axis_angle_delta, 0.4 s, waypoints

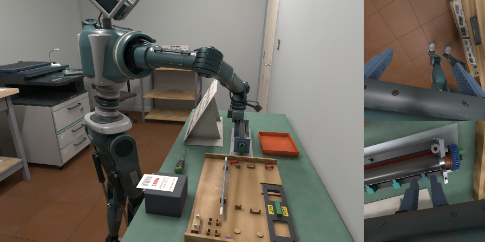R 392 -460 77, -1 0 -100, -78 -63 1, 22. L 367 327 270, 0 0 -100, 0 -100 0, 110. Base. Camera -447 -1125 532, 58 73 -35, 78 -62 -1

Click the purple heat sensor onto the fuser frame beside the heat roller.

right position: -3.4 -2.6 3.3; rotation: -0.01 -0.01 -1.00 7.5; gripper: 2.7
left position: 0.0 0.0 0.0
base: 0.0 0.0 0.0
